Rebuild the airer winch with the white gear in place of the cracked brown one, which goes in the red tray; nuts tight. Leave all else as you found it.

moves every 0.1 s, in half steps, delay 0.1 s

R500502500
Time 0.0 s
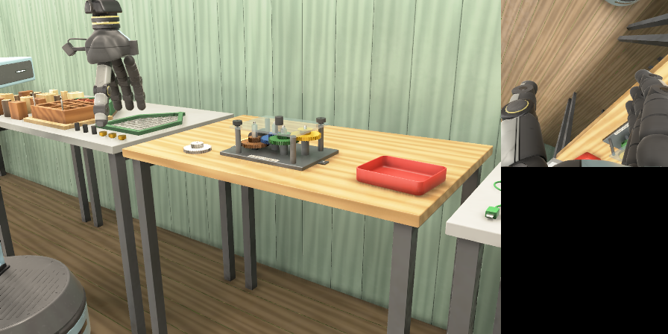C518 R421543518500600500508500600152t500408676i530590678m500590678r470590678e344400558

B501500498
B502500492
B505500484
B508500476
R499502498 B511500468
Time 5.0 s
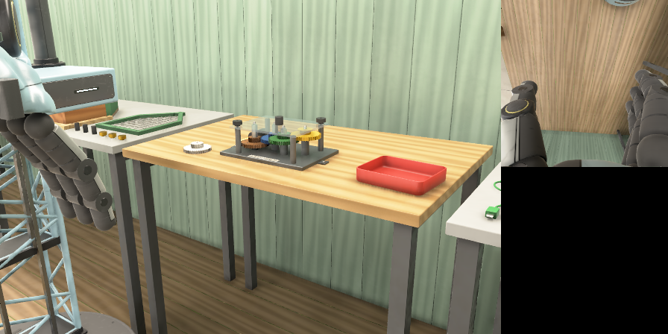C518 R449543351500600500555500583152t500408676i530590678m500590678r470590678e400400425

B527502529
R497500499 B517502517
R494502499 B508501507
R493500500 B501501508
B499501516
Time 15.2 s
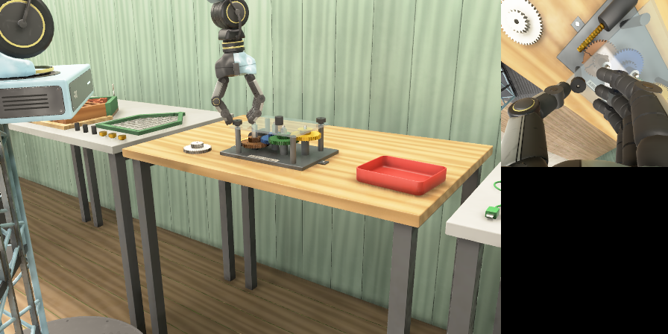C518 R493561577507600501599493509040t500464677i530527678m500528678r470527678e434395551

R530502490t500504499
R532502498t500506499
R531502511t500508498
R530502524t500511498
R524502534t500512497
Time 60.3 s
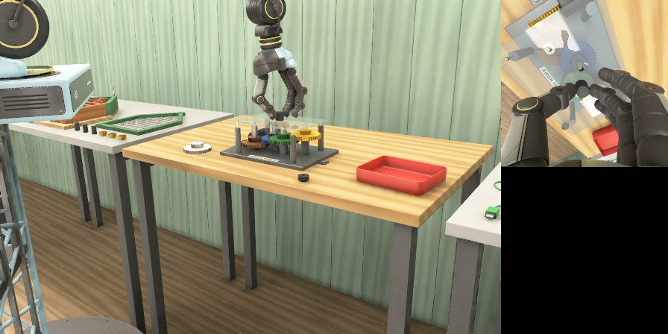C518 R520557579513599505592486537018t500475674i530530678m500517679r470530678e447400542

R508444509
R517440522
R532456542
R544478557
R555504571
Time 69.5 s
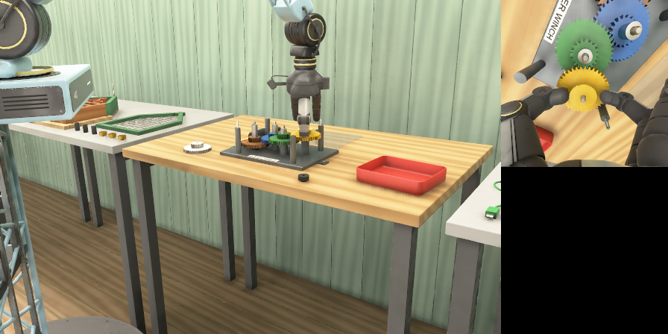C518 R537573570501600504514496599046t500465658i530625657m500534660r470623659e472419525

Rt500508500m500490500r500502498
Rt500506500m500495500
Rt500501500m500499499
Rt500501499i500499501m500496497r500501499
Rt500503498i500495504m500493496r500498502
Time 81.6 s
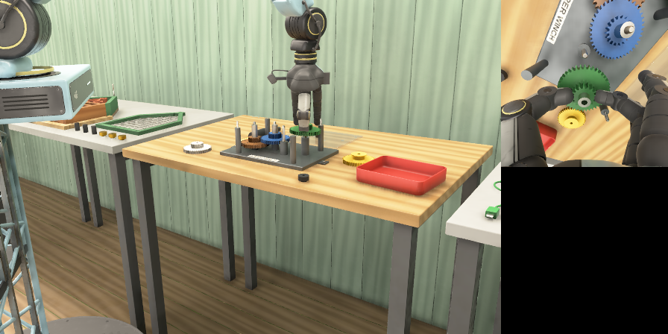C518 R537570569500600504517496599030t500472657i530594676m500525659r470595677e471417525

R500514500
R500514500
R500514500
R502512499
hold
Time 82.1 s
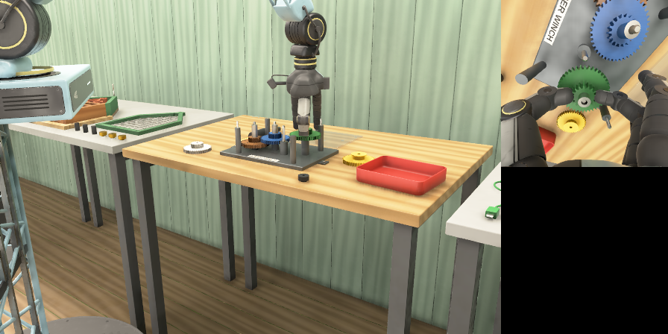C518 R537573569500600504517496599030t500472657i530594676m500525659r470595677e473419526

R500500500
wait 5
Rt500502500m500496499
Rt500500499m500499500
Rt500499500m500501500
R502504499
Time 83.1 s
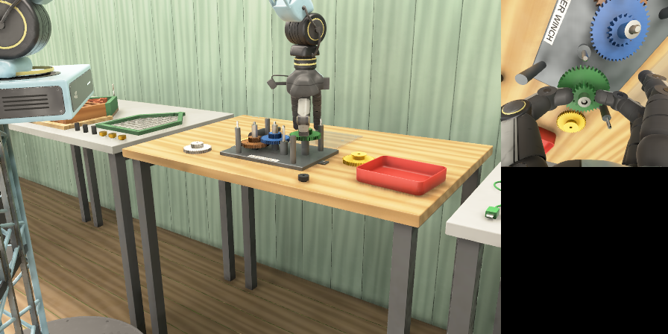C518 R537573569500600504517496599032t500470657i530594676m500526660r470595676e472419525

R502504499500498500500t500499500m500501500
R500500500t500499500m500501500
R500486500t500494501i500502499m500505500r500502499
R498468501t500494501i500515492m500506500r500516492
R492446505500504500500t500496500i500520489r500520488
R483438514500508500500t500499500i500517490m500502500r500520487
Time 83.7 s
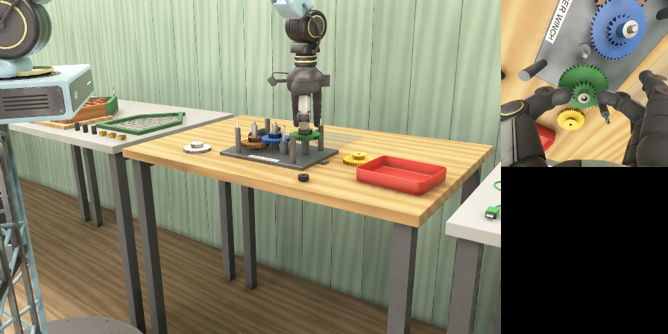C518 R537569569501600504516496599042t500466658i530602673m500531660r470604672e470415524

R468446528500516500500i500515490r500512491
R451468539500522500500i500512491r500510492
R441502545500528500500i500509493
R439528549500530500500i500505496r500505496
R442550547498528501500r500505496
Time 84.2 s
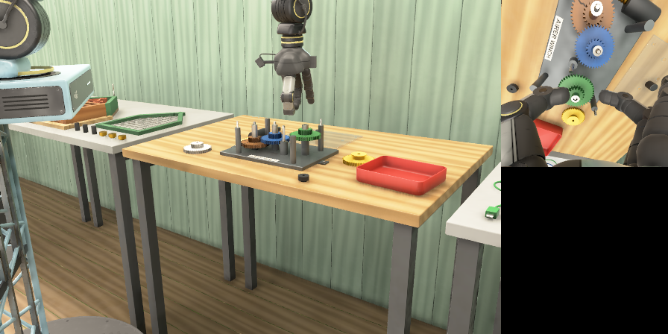C518 R526560578502600504533496594043t500466658i530623658m500532660r470618663e460408532

R449556542498524501500r500505496
R463564528500516500500i500501499r500504496
R481566512500508500500
R495558503r500502498
R498540501
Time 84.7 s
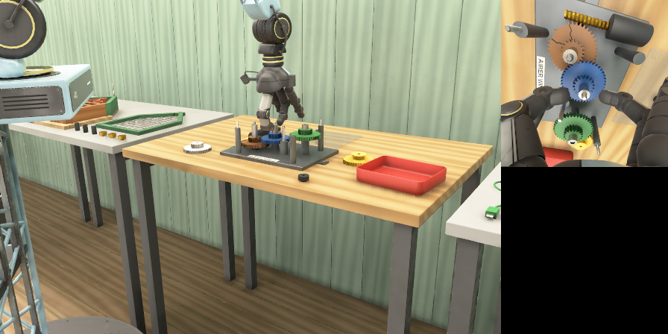C518 R517575585502600503548497588043t500466658i530623658m500532660r470624657e463414543

R498522501
R500508500
hold
hold
hold
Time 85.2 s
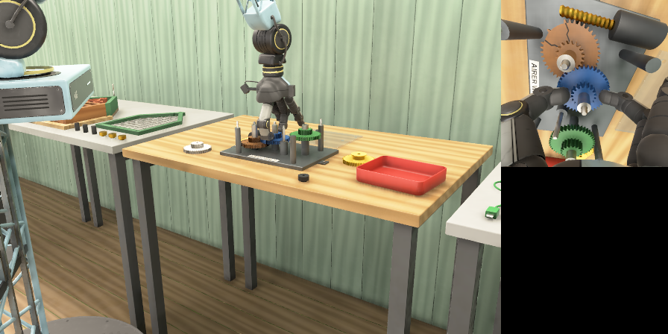C518 R517579586502600503547497588043t500466658i530623658m500532660r470625657e464416544

Rt500504500m500497500
Rt500508500m500494500
Rt500511500m500491500
Rt500510500m500490500
Rt500499499i500501499m500499499r500498501
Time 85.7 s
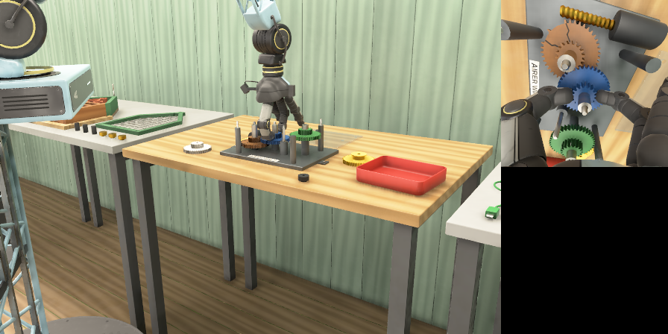C518 R517579585502600503547497588030t500473659i530623658m500526660r470625657e464416544

Rt500499498i500498502m500497497r500493506
Rt500501497i500493506m500495496r500493506
Ri500490508r500492506
Rt500505498i500490508m500494498r500492506
Rt500505499i500492506m500494499r500492506
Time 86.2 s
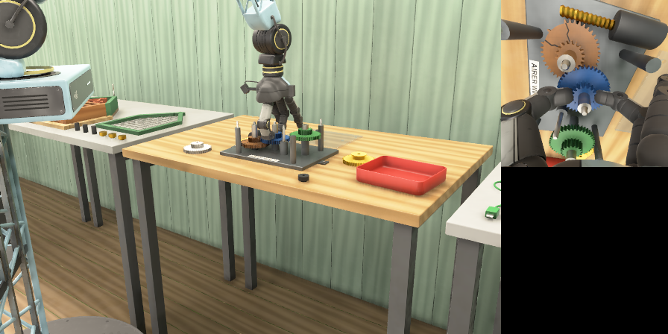C518 R517579586502600503547496588030t500472657i530614666m500525659r470615664e464416544

R500498500r500492505
R500496500t500505499i500496502r500492505
R500492500r500492505
R500488500i500499501r500492505
R500482500i500494503m500493497r500492504
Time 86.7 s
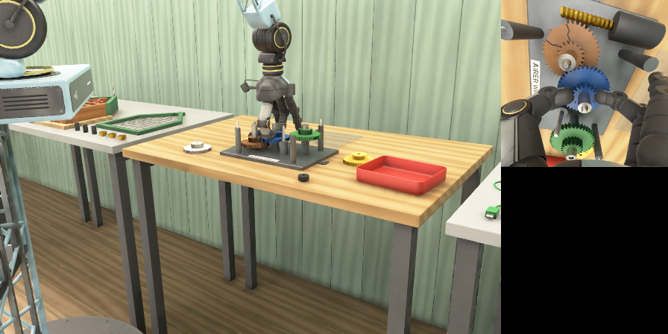C518 R517577586502600503547496588029t500472658i530608670m500525660r470603672e463415543

R500476500r500493504
R500466500i500496502r500495502
R500452500i500495502r500496502
R500436500
R498426501i500495502
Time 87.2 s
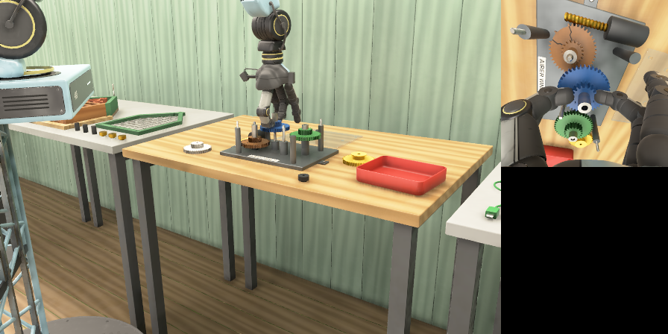C518 R517567586502600503547496588029t500472658i530599674m500525660r470595676e458408540

R490426511i500495502
R482434524500502500500
R468456539500504500500
R455480553501506502500
R446512563499506503500
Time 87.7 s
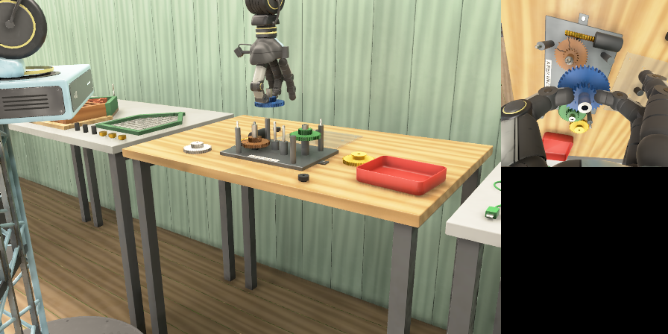C518 R510552593502600504549496587029t500472658i530595676m500525660r470595676e448400540

R443534570498506501500
R439548575500506500500
R437550576500506500500
R440550569500506500500
R447550565
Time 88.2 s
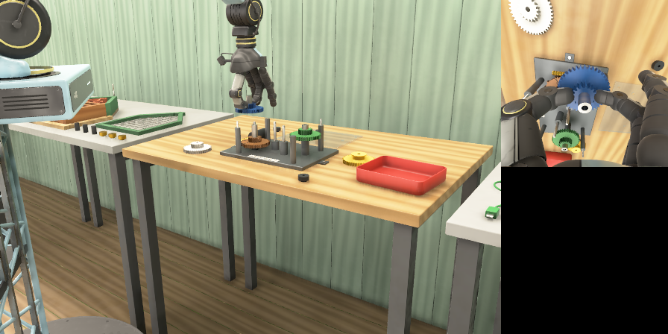C518 R495563611502600503554497584029t500472658i530595676m500525660r470595676e446406556

R447556562502504499500
R449562561502506499500
R458568549500506500500
R471568536
R485566517
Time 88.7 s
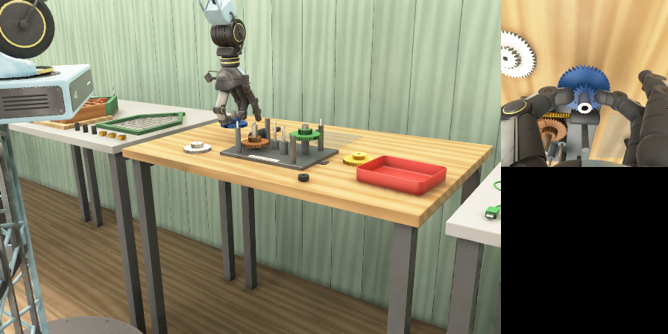C518 R484579625502600502558497582029t500472658i530595676m500525660r470595676e444415571

R494560506
R499548498
R501532497
R501516497
hold
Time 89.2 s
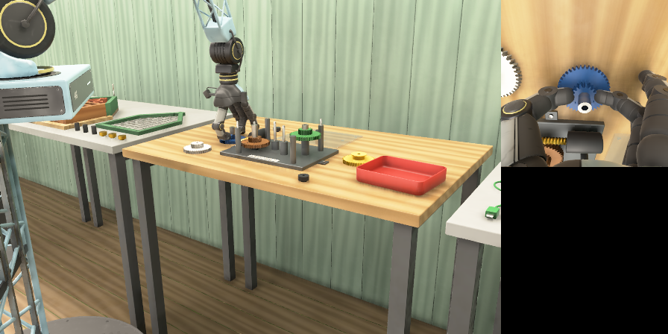C518 R483589626503600503557496582029t500472658i530595676m500525660r470595676e447422576

R500506500
hold
Rt500503499m500495498
R500504500t500501500m500498500
R500502500t500499500m500501500
hold
Rt500499500m500501500
Rt500499500m500501500
R500500500t500497500m500503500
R500488500t500493501i500509496m500506500r500507497
R501470497t500494500i500513494m500505500r500516491
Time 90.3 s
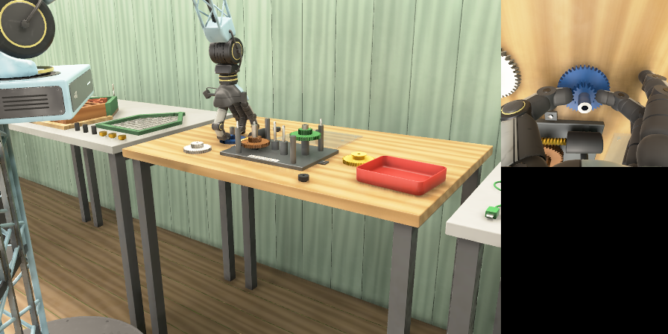C518 R483588626503600503557496582035t500470658i530595676m500528660r470595676e447421575

R503450493500494500500t500497500i500521488r500522486
R506438484500484500500i500518488r500520486
R516440466500466500500i500514490r500514490
R526448448498450501500i500510492r500509493
R532454432499438503500
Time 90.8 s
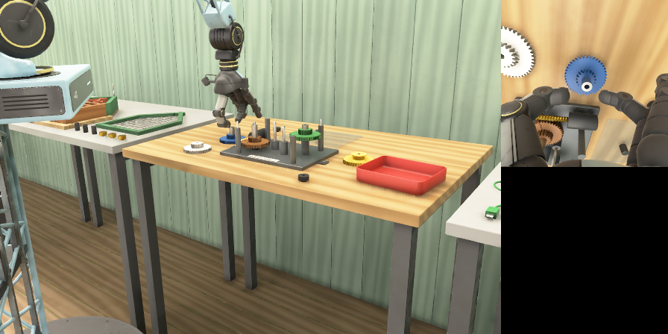C518 R485575621502600504543496590043t500466658i530620661m500532660r470621660e447411563

R534454428501430502500i500503497
R535456425501428502500r500501499
R535456425500428500500r500501499
R534462428498430501500i500504496
R533472429498432501500
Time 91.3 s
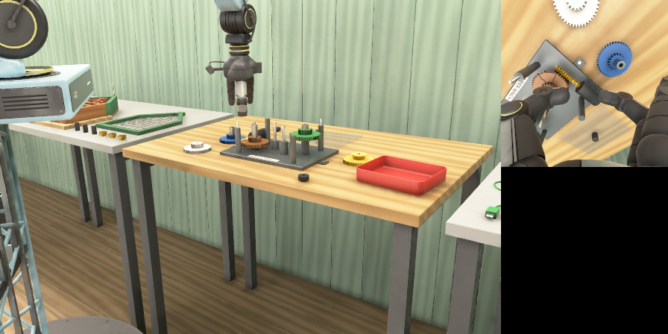C518 R494563603500600504482496598043t500466658i530621660m500532660r470624657e454405538

R532496434500436500500
R529522441500442500500
R520548456499458503500
R513562475499476503500
R505556490500490500500
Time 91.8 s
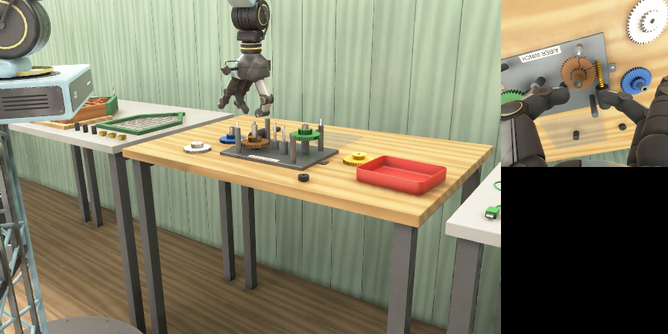C518 R501566588497600503438496579043t500466658i530622660m500532660r470625657e464410526

R501542497
R497524499
hold
hold
R500500500
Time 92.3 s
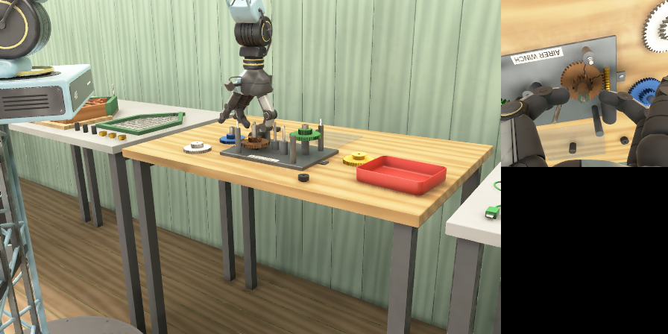C518 R501574588497600503436496577043t500466658i530622660m500532660r470625657e466413528

Rt500502500i500503497m500499500
R503502501t500506500m500496500
R503504501t500506500m500495500
Rt500505500m500495500
Rt500504500m500495500
Rm500495500
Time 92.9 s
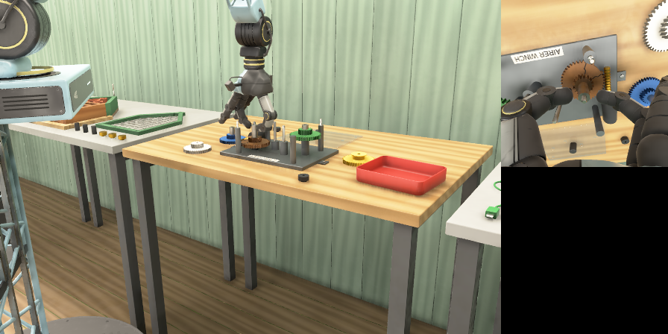C518 R502574588498600503436496577034t500471658i530621660m500528660r470625657e467413528

Rm500495500
Rt500503500m500495500
Rt500503500m500495500
Rt500504500m500495500
Rt500504500m500495500
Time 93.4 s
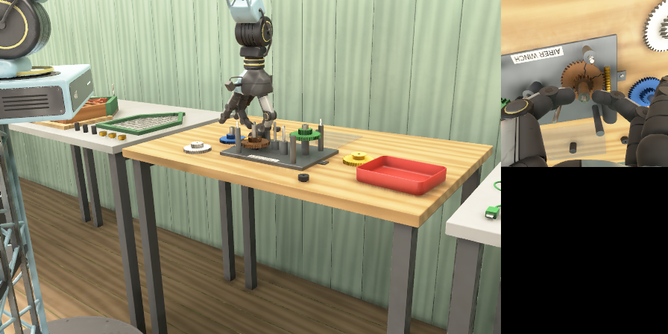C518 R502574588498600503436496577023t500474658i530621660m500521660r470625657e467413528

Rt500504500m500495500
Rt500504499m500495500
Rt500504499m500501500
R500502500t500500499m500499499
Rt500501499i500502498m500496498r500497503
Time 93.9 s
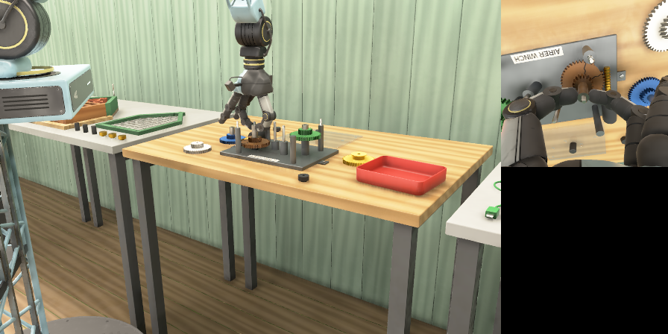C518 R501574588498600503436496577014t500479658i530621660m500517660r470625657e467413528

Rt500502498i500498502m500492496r500493506
R500500500t500503498i500494505r500493506
R500496500t500504498i500492506m500493497r500492506
R500492500i500492506r500492506
R500490500i500493505r500492506
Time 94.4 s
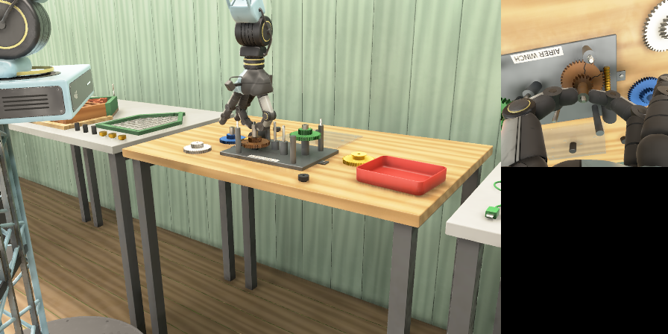C518 R501573588498600503436496577012t500479657i530614666m500515659r470616664e466412528

R500488500i500494504r500492505
R500482500r500492505
R502474499i500496502r500492505
R501466497i500497502r500492505
R500452500i500496502r500492504
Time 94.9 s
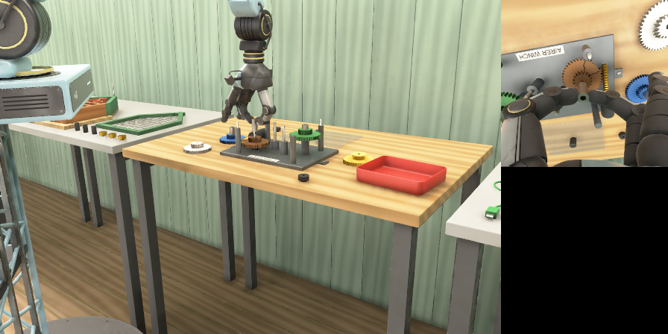C518 R502568588498600503436496577012t500479657i530606671m500515659r470605672e463409526

R500440500i500496502r500495502
R507434493500510500500
R521434484500522500500i500497501r500496501
R538450471500542500500i500496502
R552470459498560501500
